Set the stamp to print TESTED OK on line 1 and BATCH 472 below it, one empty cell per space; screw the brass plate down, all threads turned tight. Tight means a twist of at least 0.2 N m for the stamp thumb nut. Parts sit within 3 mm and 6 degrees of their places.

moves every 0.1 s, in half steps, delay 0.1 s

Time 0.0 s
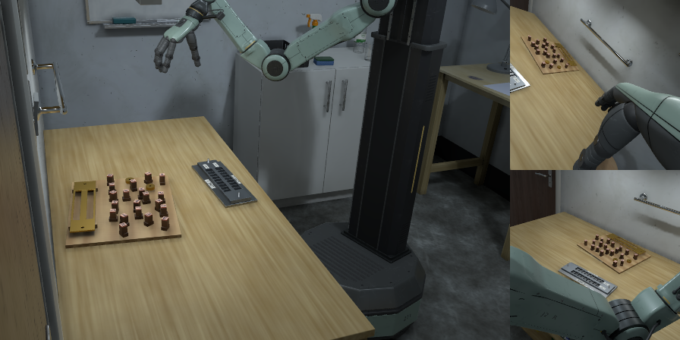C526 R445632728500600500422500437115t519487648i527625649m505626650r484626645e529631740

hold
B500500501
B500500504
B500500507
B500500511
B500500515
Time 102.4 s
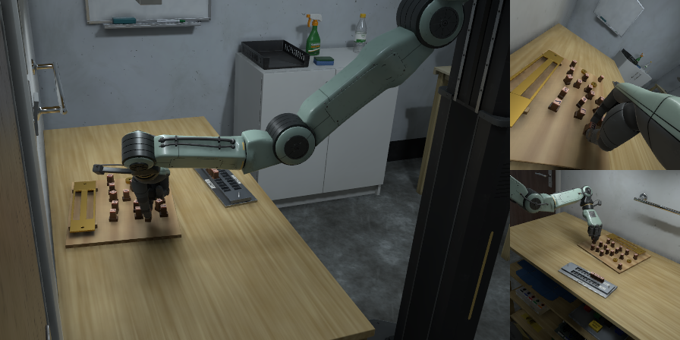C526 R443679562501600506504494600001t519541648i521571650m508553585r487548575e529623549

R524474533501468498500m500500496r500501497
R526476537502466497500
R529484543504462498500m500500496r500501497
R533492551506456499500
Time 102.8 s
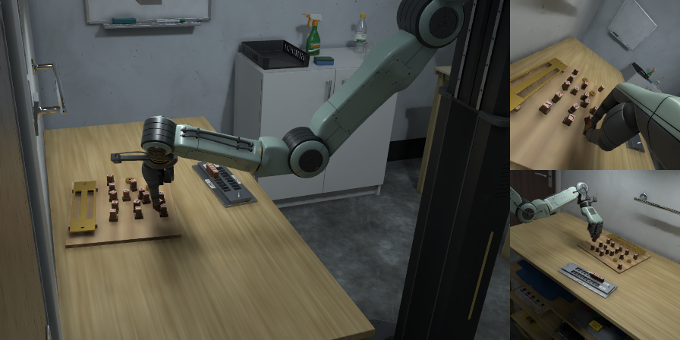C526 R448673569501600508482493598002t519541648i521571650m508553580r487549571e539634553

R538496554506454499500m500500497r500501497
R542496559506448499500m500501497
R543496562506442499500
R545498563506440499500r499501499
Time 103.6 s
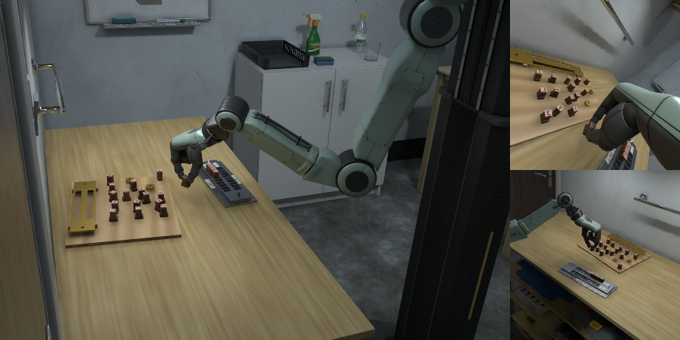C526 R465671595494599513417488554002t519541648i521571650m508554575r486551567e574653569

R540504555503448502500
R538502554503450502500
R536502555503452502500
R539506557503452502500
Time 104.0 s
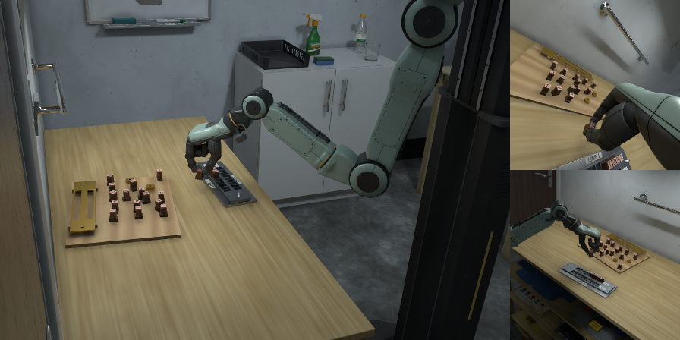C526 R473671607486598512403485517002t519541648i521571650m508554575r486551567e585655574

R541512561503450502500
R542514564503450502500
R536522555502456504500
R524536535501466503500
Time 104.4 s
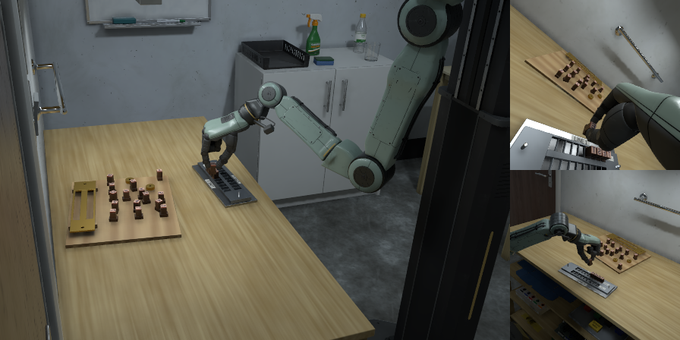C526 R482673620480598508404482479002t519541648i521571650m508554575r486551567e585655580

R513538516502480501500
R504522505500492500500
R500508500501498498500
R500502500
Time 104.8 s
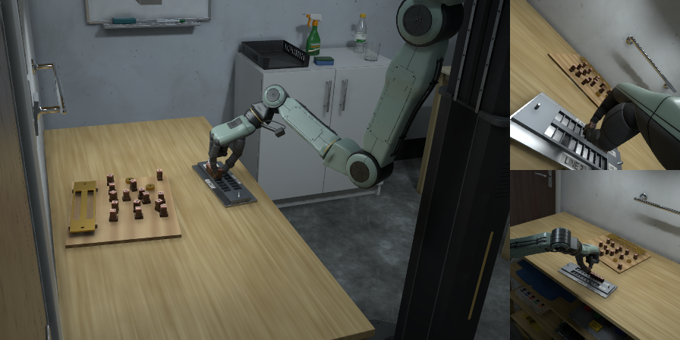C526 R485680625477597505409480463002t519541648i521571650m508554575r486551567e585654583

hold
hold
R498500499
hold
hold
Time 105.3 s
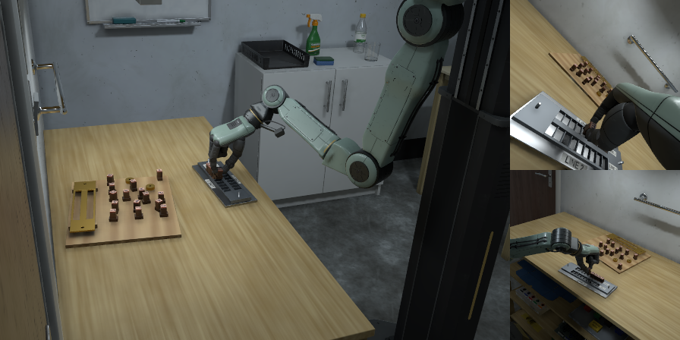C526 R485680625478597506409481463002t519541648i521571650m508554575r486551567e585654583

hold
R499502502
R498502503500498500500
R498504503
R499506502
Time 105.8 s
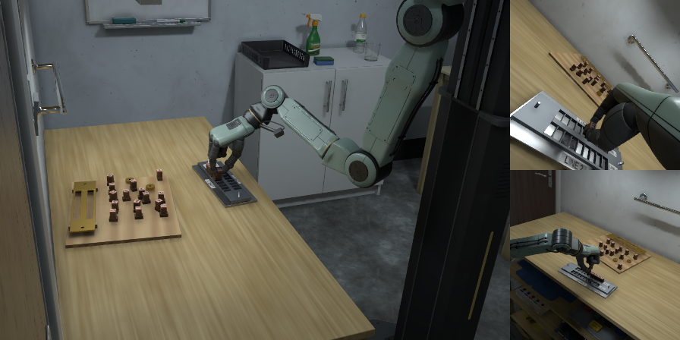C526 R485681626478597505409481462002t519541648i521571650m508554575r486551567e585654584

R502506501
R504504501
R502502501503500492500
R497502498506502487500
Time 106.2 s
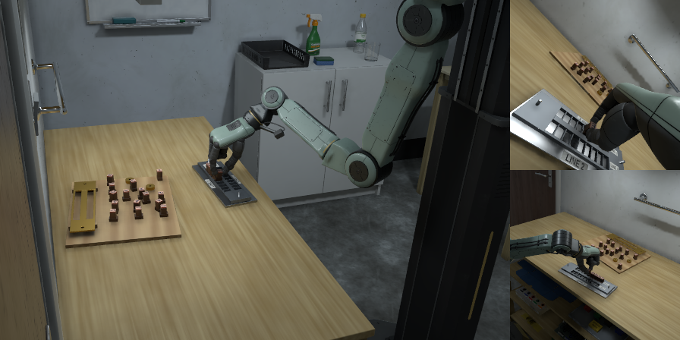C526 R485682626478597506409482462002t519541648i521571650m508554575r486551567e585654584

R493502496507502486500
R493502496506500487500
R497500498503500492500
R501500496
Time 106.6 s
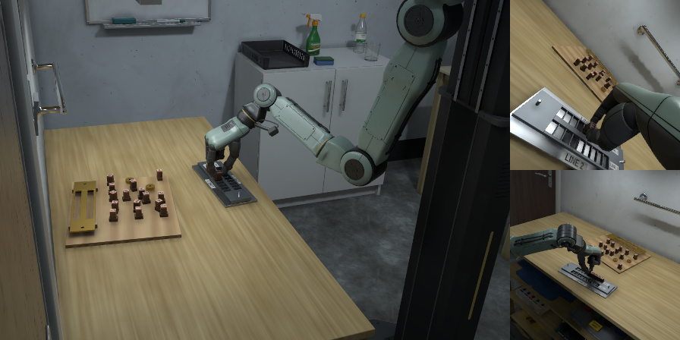C526 R484682625488599510408493462002t520541648i521571650m508554575r486551567e581653584

R501502498493500496500
R496504502487500494500
R494504508483500493500
R494504508483500493500
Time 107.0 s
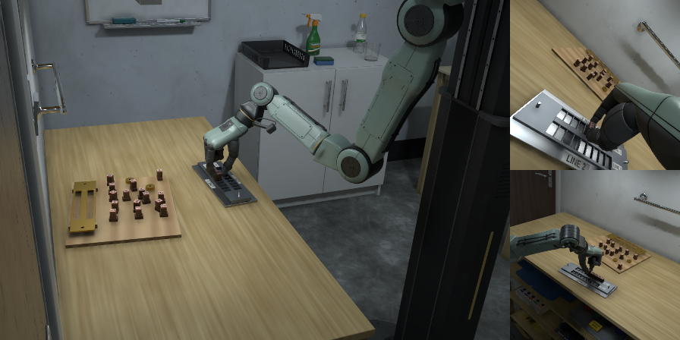C526 R484683625492600504407494463002t519541648i521571650m508554575r486551567e579652586

hold
R499500502497500498500
hold
R500500500
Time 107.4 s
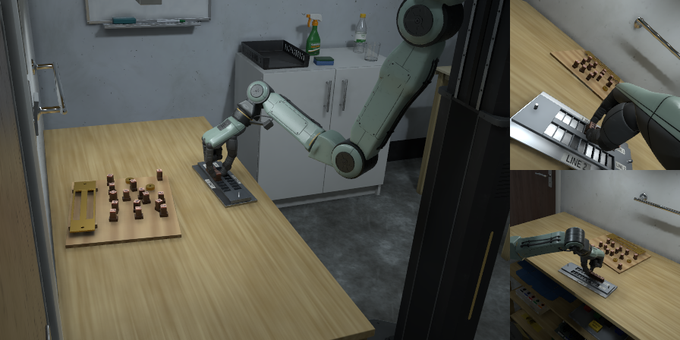C526 R484683626495600497407494463002t519541648i521571650m508554575r486551567e576651590

Rt501505499i501495498
R500502500t500502500i500498500
R500502500t500499500i500501500
R500504500
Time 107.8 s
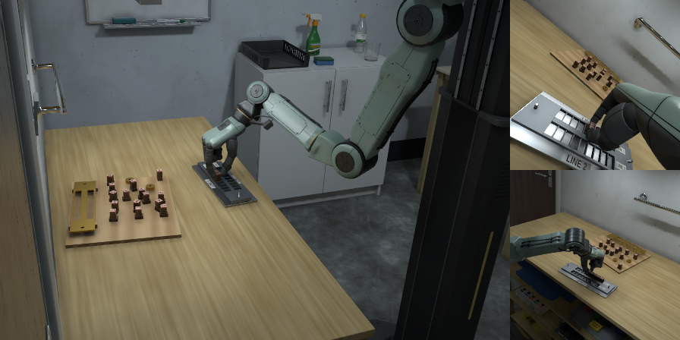C526 R484684626495600498407494463003t519540648i521571650m508554575r486551567e576651590

Rt500499500i500501500
Rt500499500i500501500
R500496500t500497500i499503500
R500490500
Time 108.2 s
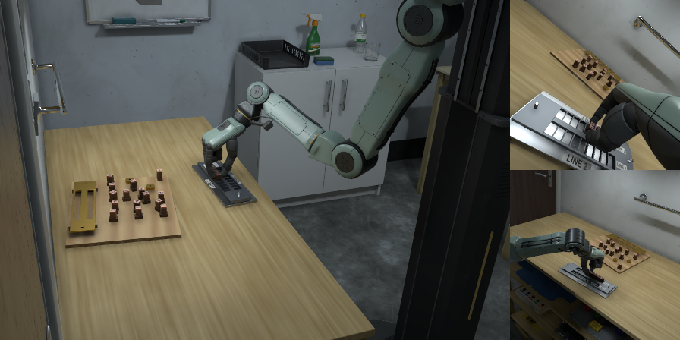C526 R484684626495600498407494463005t519539648i521573650m508554575r486551567e576651590

R498482499i499503500m500500502r500499503
R492472494i500502500m500496505r501498507
R481466485m500500507r501497508
R456472466t500499500i500501500m500498507r501498508
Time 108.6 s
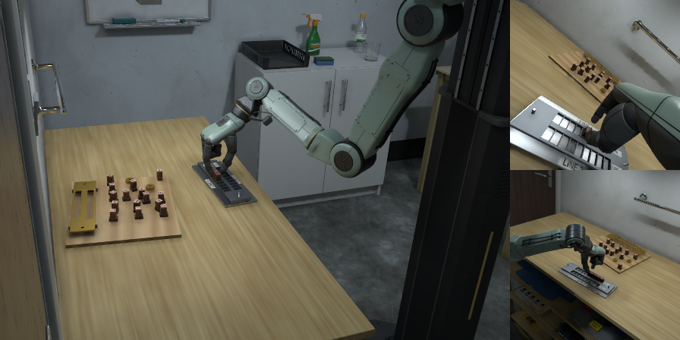C526 R482679625495600498407494463008t519537648i521576650m508552579r486550572e575651590

R427482447500498500500m500501509r500499506
R412492434
R406496428502498501500
R403498426501498503500m500501502
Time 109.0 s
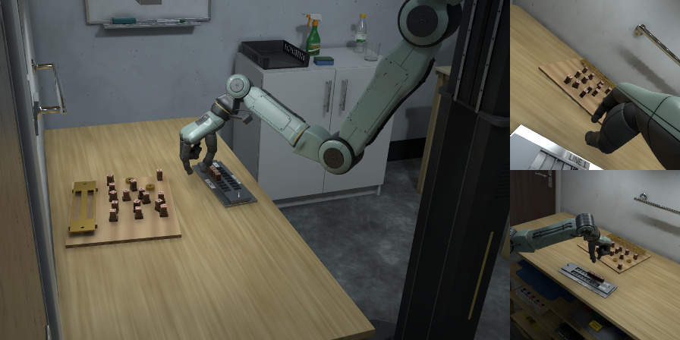C526 R466676613495600498408495462009t519536648i521577650m508552588r487548579e567648590

R403498426499498502500
R403502429499498502500
R408506432
R430512446
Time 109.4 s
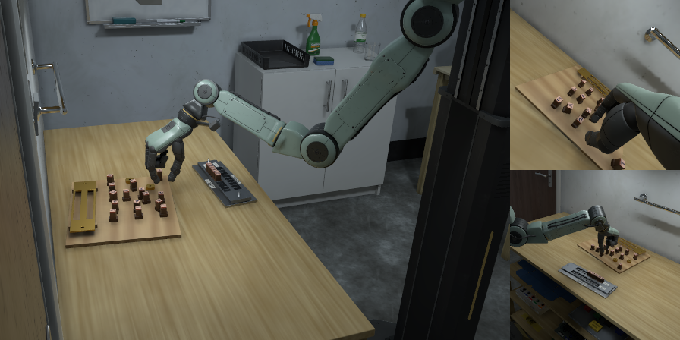C526 R445676597496600498408495461010t519536648i521577650m508553589r487548579e553642587

R452516463501498503500
R476516482
R493510496
hold
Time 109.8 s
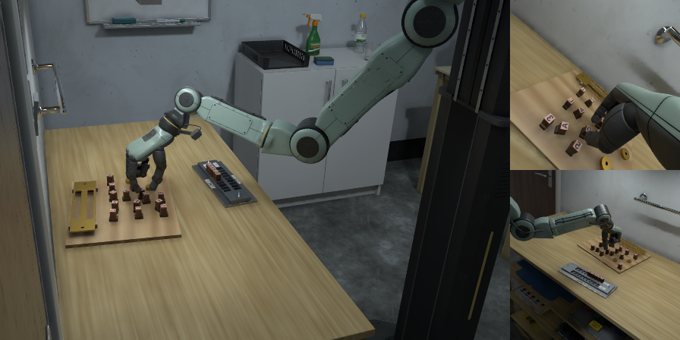C526 R436679590495600498409495459010t519536648i521577650m508553589r487548579e546638584

hold
hold
hold
hold
R500510500500502500500
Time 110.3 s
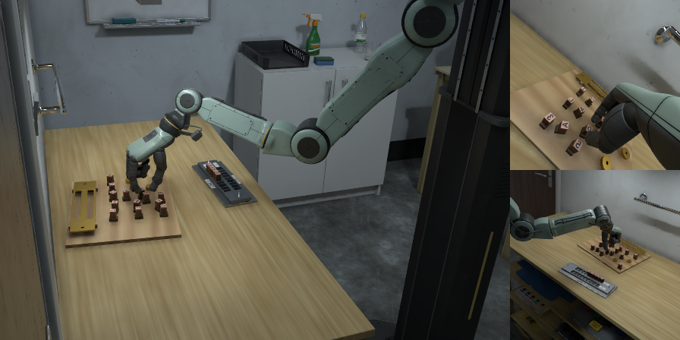C526 R436679590494600498409494460010t519536648i521577650m508553589r487548579e546638584

R502520501
R502520501
R500512500
hold
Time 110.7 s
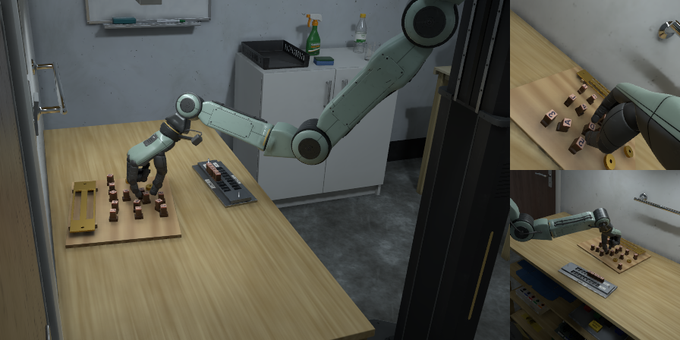C526 R436683591494600498408494460010t519536648i521577650m508553589r487548579e547639584

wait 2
Rt500502501i500496500
Rt500504501i500495500
Ri500495500
Rt501506500i501494500
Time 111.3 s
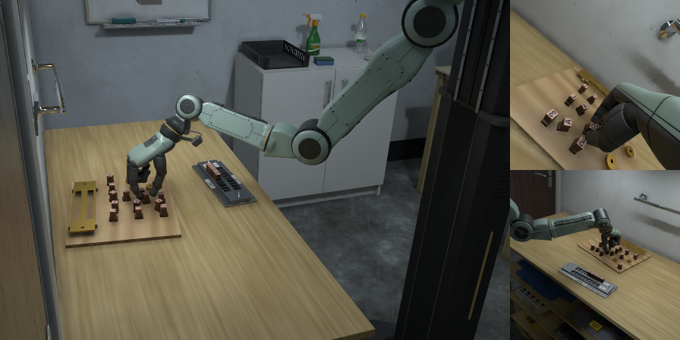C526 R436683591494600498408494460007t519537649i521574650m508553589r487548579e547639584

Rt501506500i501494500
Rt500502499i500498499
Rt501506498i501495498m500500499r500500499
Rt500509497i501492497m500499496r500500496
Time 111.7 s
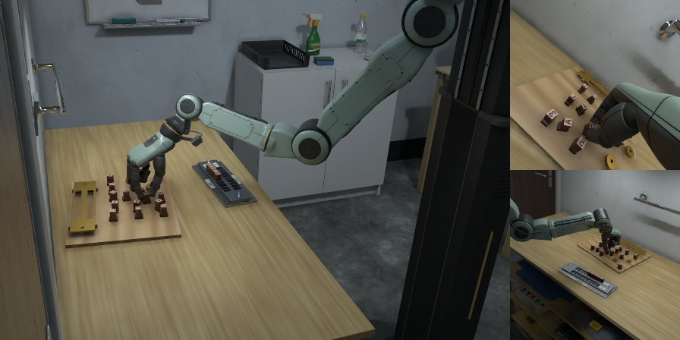C526 R436683591494600498408494460002t519540650i521571651m508553589r487548579e547639584

R500490500
R500472500501500503500m500500496r500500496
R514456507502500504500t501508498i501492498m500500496r500500497
R541448522501502506500m500500496r500500497
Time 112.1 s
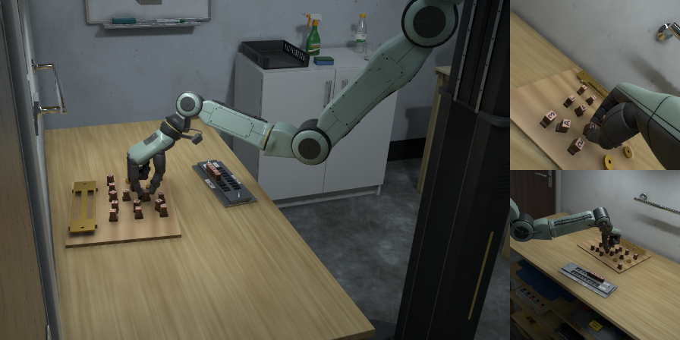C526 R436680591493600498408493460001t519541649i521571650m508552586r487548575e547639584

R567456537501502506500m500500496r500501497
R585472549503502507500
R595488556503502507500m500500496r500501497
R599496556503500507500
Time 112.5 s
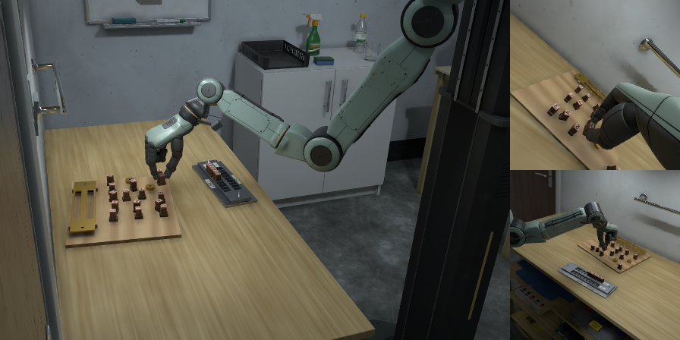C526 R449671598488599500408489462001t519541649i521570650m508553581r487549572e558645585

R599500556504500505500m500500497r500501497
R598504558504502505500m500501497
R598510558503502507500
R597518557503502507500t502508498r500502499
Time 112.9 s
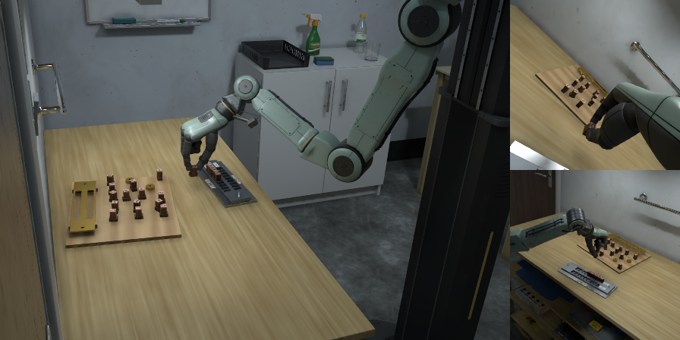C526 R470671611482598503409485462002t519541649i521570650m508553577r487550568e574652584

R578530545502502504500
R546544525502500501500
R518542512502500501500
R505526503
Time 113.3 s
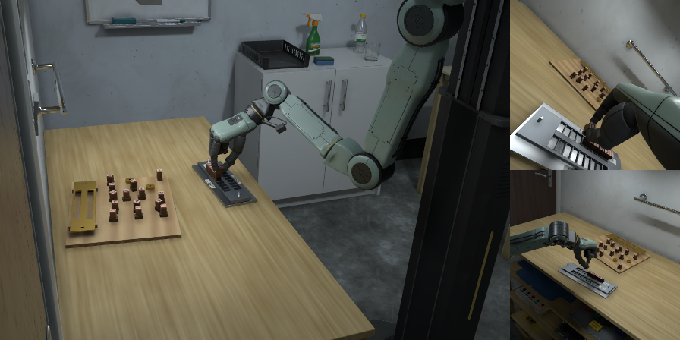C526 R486677620478597505409481463002t519541649i521570650m508554576r487552567e586655581

R502510501
hold
hold
hold
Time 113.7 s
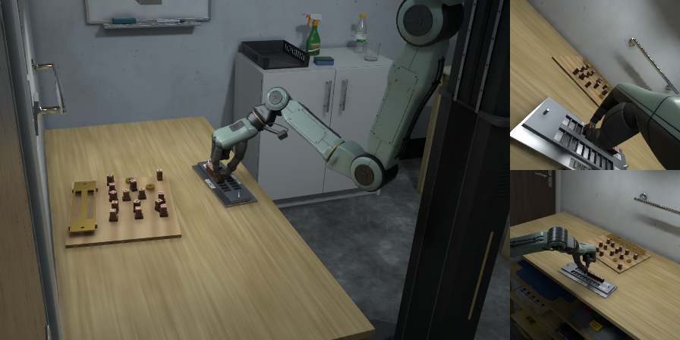C526 R487680621477597505409481463002t519541649i521570650m508554576r487552567e588655580

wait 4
R498500503500498500500
R497502505503496499500
R498504503
R499506502
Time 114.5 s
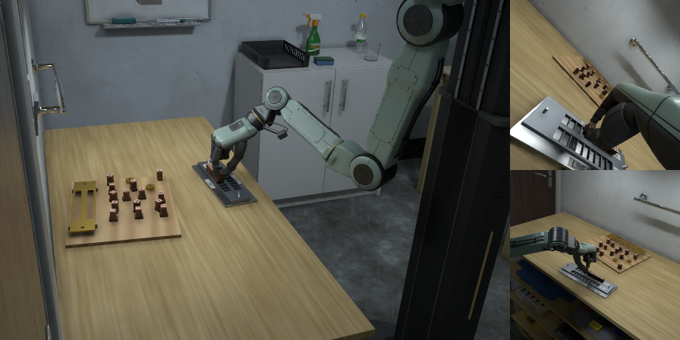C526 R487680622478597506410481462002t519541649i521570650m508554576r487552567e587655581

R502506501
hold
R500502500503500492500
R497502498507502486500
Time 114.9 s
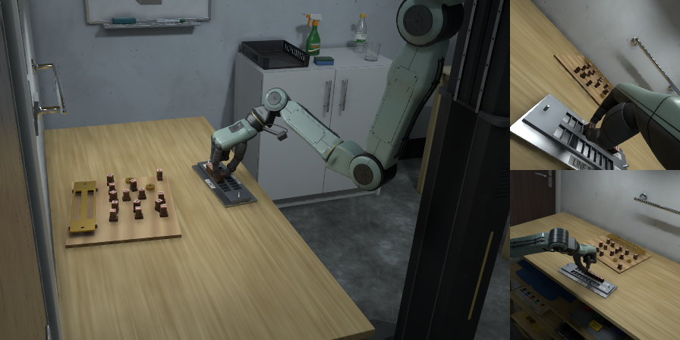C526 R487681622478597506410482461002t519541649i521570650m508554576r487552567e587655581

R493502496507502486500
R495502497506500487500
R498502496503500492500
R499500497499500497500
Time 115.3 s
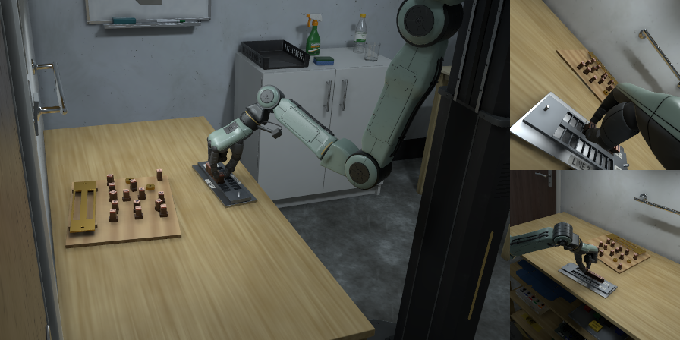C526 R486682622488599511408493461002t520541649i521570650m508554576r487552567e584654582

R500502500492500497500
R498502503487500494500
R496504507484500492500
R494506508484500492500
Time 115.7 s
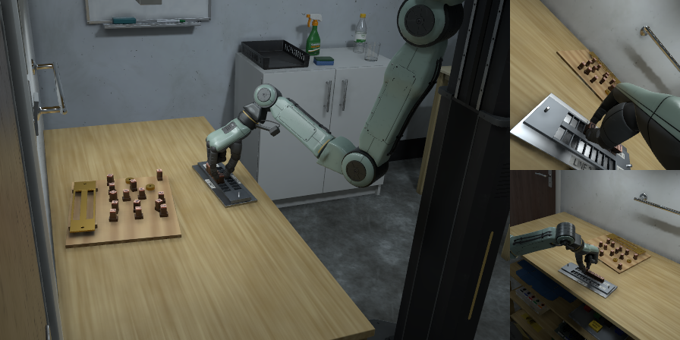C526 R486682621491599506408494462002t520541649i521570650m508554576r487552567e581653584

hold
hold
hold
hold
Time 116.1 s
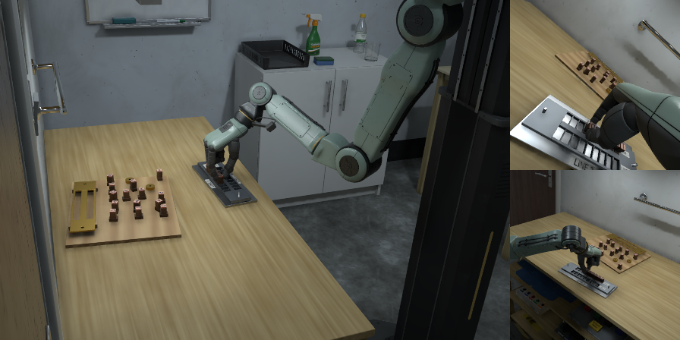C526 R485683622495600499408495462002t520541649i521570650m508554576r487552567e578652587

R499502502t500506498i501494498
Rt500502499i500498499
R500502500t500499500i500501500
R500502500
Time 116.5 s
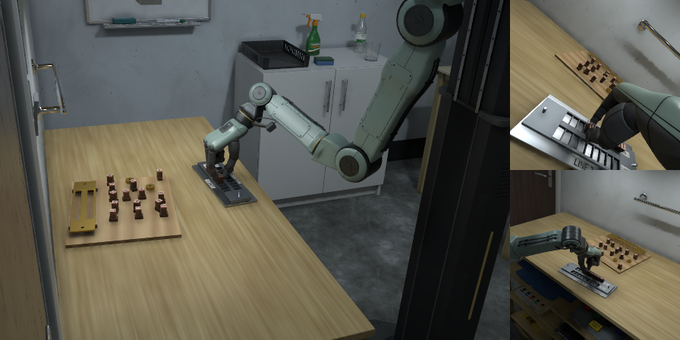C526 R485684622495600499408495462003t519540649i521570650m508554576r487552567e578652587

Rt500499500i500501500
R500498500i500501500
R500490500t500497500i499503500
R500482500t500495500i499505500m500499503r500498503
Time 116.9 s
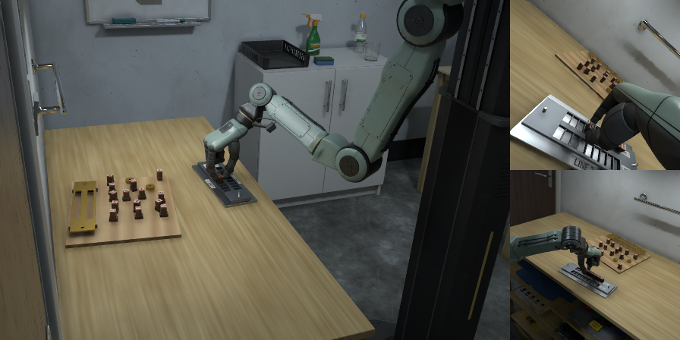C526 R485684622495600499408495462005t519539649i521572650m508554576r487552567e578652587

R492474497497504501500t500496500m500500505r500497507
R479470491497510501500t501499500m500497507r500497508
R452474478500518500500m500499508r500498507
R427482466501526498500t500501500m499500505r500500505
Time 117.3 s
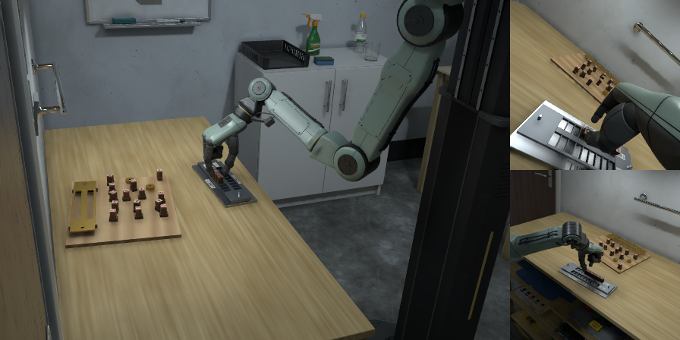C526 R483679621494600498406494466011t519535649i520577651m508552580r487549574e577652588

R408490458500534500500m499501505r500500504
R400496455502540501500
R398496454502542501500m500500503
R398496454501544503500m500501502
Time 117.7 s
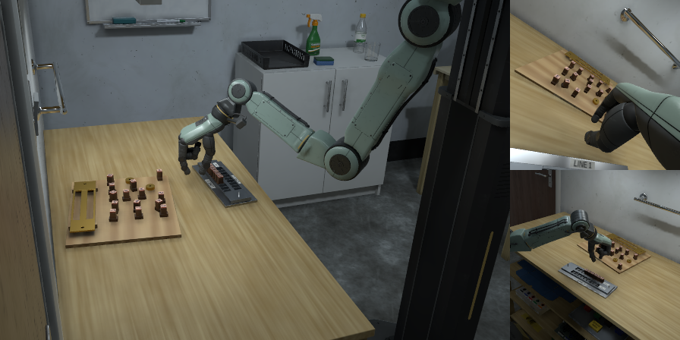C526 R465676613495600500401495489010t519536649i520577651m508552587r487548579e569650585

R398498454501546503500
R398500454502544504500
R397500453502544504500m500500501
R398502454502542501500
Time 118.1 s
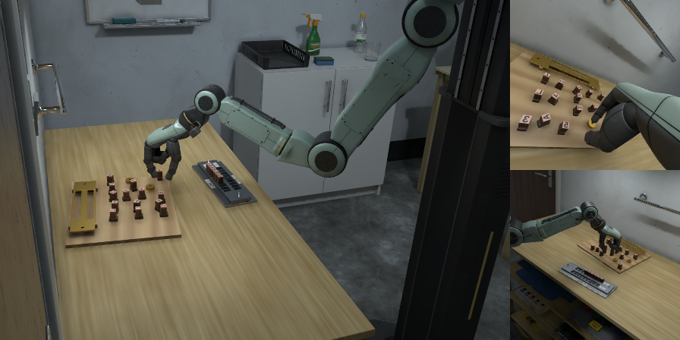C526 R443676603495600501403495522010t519536649i520577651m508553589r487548579e555645580

R406502457502538501500
R416504461502532501500
R430508468502526504500
R445514478502520504500
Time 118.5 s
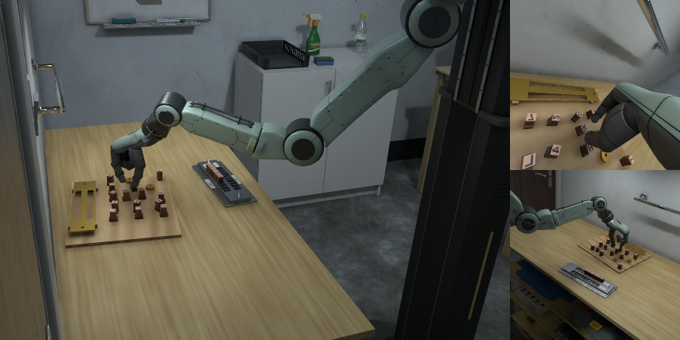C526 R422676594496600503413495549010t519536649i520577651m508552590r487548579e537633573

R467516485502512501500
R487510494500506500500
R500506500
R501502503
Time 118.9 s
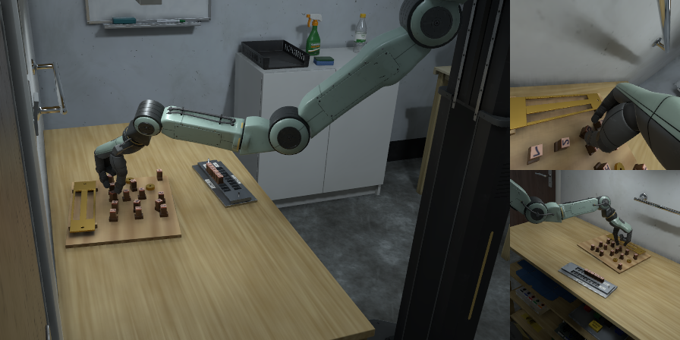C526 R414679590496600504419495558010t519536649i520577651m508552590r487548579e530626570

hold
R501500503
hold
R500500500
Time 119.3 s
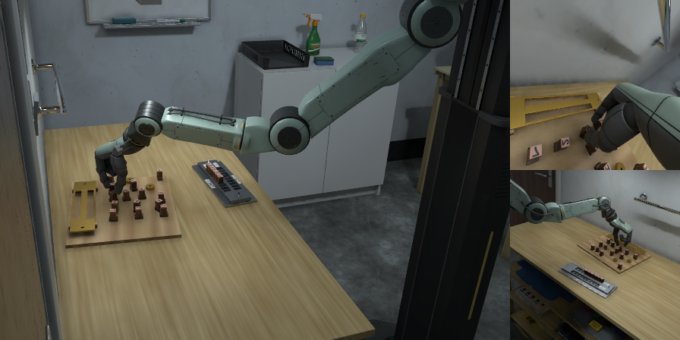C526 R414679591496600504419494558010t519536649i520577651m508552590r487548579e530626571

hold
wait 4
R499498497
hold
hold
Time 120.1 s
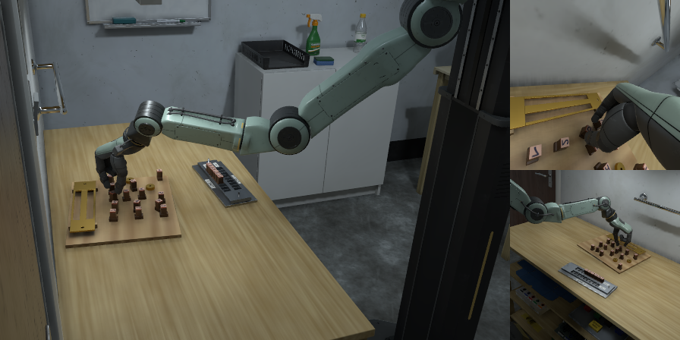C526 R414679590496600504419494558010t519536649i520577651m508552590r487548579e530626571

R500502500
R501512498
R501520498
R501520498
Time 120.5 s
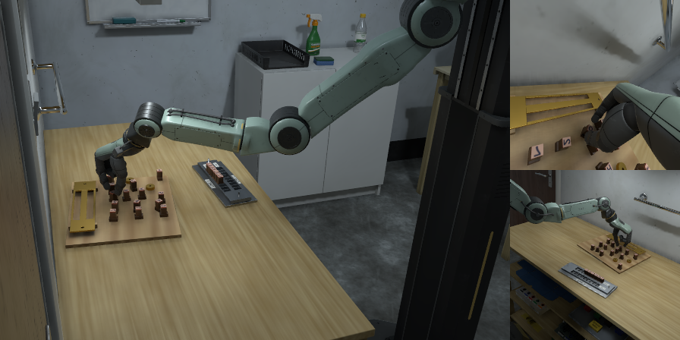C526 R414681590496600504419494558010t519536649i520577651m508552590r487548579e530626570

R500512500
hold
hold
hold
hold
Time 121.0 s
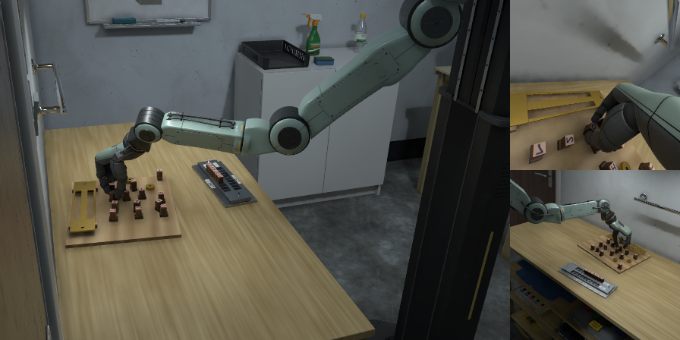C526 R414683590496600504419494558010t519536649i520577651m508552590r487548579e530626570

hold
hold
R502500501
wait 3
Rt500504500i501495500
Rt500506500i501493500
R500500500t500506500i501493500
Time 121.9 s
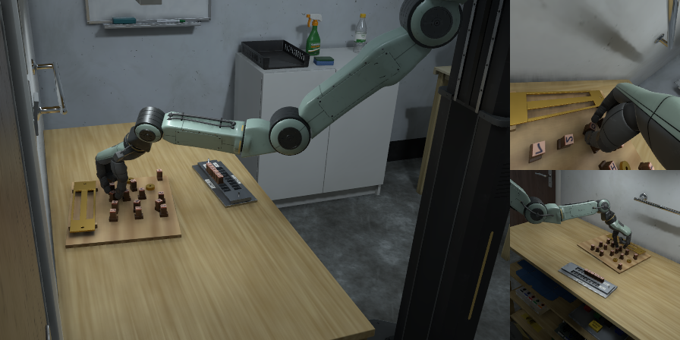C526 R414683590496600504419494558009t519536649i521577651m508552590r487548579e530627570

Rt500506500i501493500
Rt500502499i500496499
Rt501506498i501493498m500500498r500500498
Rt501508497i501491497m500499496r500500496
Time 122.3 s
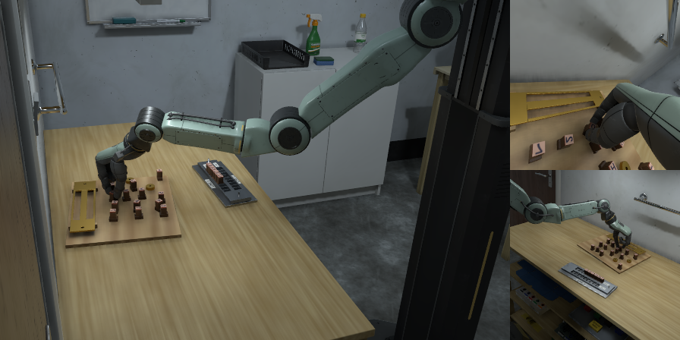C526 R414683590495600504419494558002t519540650i521571651m508552590r487548579e530627570

Ri501492497
R500490500t501510497i502491497m500500496r500500496
R500472500502500501500t501509498m500500496r500500497
R509454504502496501500m500500496r500500497
